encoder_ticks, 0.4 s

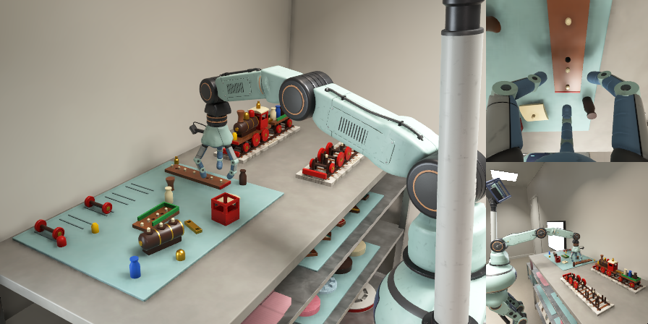R joints 18 64 35 2 74 105, 654 -212 53, 0 0 -100, -54 -84 0, 72, tips 0 -44 147, 38 22 147, -38 22 146. Torso joints 286. Base. Camera -155 965 683, 48 -79 -39, -85 -53 1
2248,2774,2446,2072,2895,3242,72,0,-44,147,38,22,147,-38,22,146,286,0,0,2048

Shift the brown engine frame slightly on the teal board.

2250,2774,2457,2074,2878,3245,72,0,-44,147,38,22,147,-38,22,146,286,0,0,2048
